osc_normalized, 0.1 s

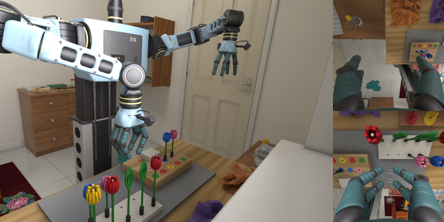R 401 -199 186, 0 1 -100, 1 -100 -1, 20, tips 18 -18 131, 19 18 131, -19 18 131, -19 -18 131. L 428 314 405, 0 0 -100, 0 -100 0, 112, tips 19 66 131, 19 -66 131, -19 -66 131, -19 66 131. Base. Camera 825 -554 465, -61 74 -27, 76 65 7

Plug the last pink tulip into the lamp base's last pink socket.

[0.027, -0.117, -0.009, 0.000, 0.000, 0.000, 0.64, 0.000, 0.000, 0.000, 0.000, 0.000, 0.000, 0.000, 0.000, 0.000, 0.000, 0.000, 0.000, 0.000, 0.000, 0.000, 0.000, 0.000, 0.000, -1.00, 0.000, 0.000, 0.000, 0.000, 0.000, 0.000, 0.000, 0.000, 0.000, 0.000, 0.000, 0.000, 0.000, 0.000, 0.000]
